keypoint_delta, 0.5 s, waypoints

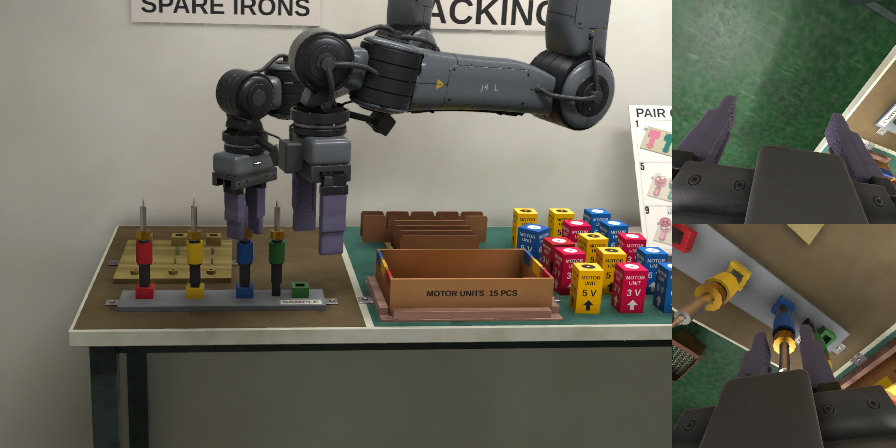R -129 407 1416, 0 100 1, 60 -1 80, 33. L -14 322 1113, 0 100 0, -33 0 94, 94. Base. Camera 528, 1 27 96, 100 -3 0

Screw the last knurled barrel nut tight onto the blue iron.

R501500501551500491446501503 L500500500
